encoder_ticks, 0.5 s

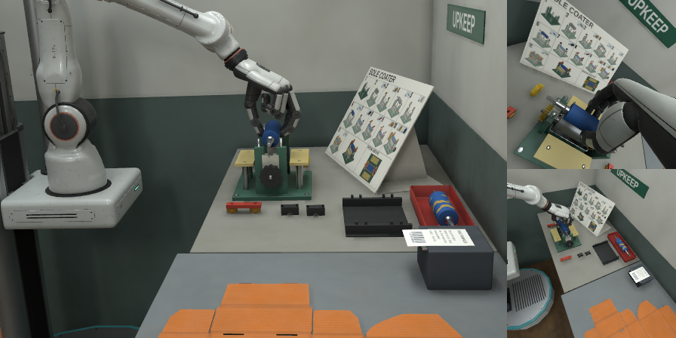R joints -6 -6 123 -17 31 6, 576 56 159, 0 0 -100, 100 -2 0, 37, tips 22 38 176, 34 96 178, 9 96 177, -14 60 80, -31 59 72. Torso joints 441. Base. Camera 669 -1569 532, -9 96 -28, 100 8 -5
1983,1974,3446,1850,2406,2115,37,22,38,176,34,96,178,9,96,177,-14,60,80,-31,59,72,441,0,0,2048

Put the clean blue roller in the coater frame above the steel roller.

1985,1975,3444,1852,2406,2111,22,25,72,165,32,81,174,8,80,172,-15,61,79,-30,59,73,441,0,0,2048
